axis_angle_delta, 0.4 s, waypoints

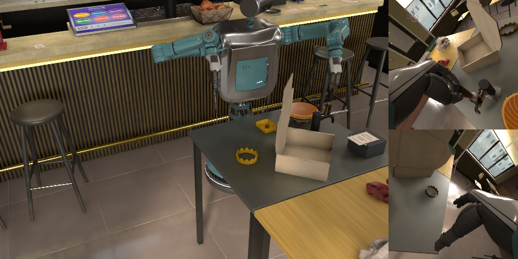R 426 -330 271, 0 0 -100, 97 -26 0, 96, tips 15 -12 123, 21 106 124, 4 106 125. L 609 193 246, 1 0 -100, -94 35 -1, 22, tips 15 -27 125, 24 -65 126, 7 -64 125. Base. Camera 1997 -938 997, -83 26 -50, 31 95 -3

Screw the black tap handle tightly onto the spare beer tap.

right position: 0.0 0.0 0.0
left position: 0.0 0.0 0.0; rotation: 0.00 0.01 -1.00 4.0; gripper: 0.5; thumb: 0.3 -2.6 -0.9; index: -0.2 1.0 -0.4; middle: -0.1 1.2 -0.5
base: 0.0 0.0 0.0
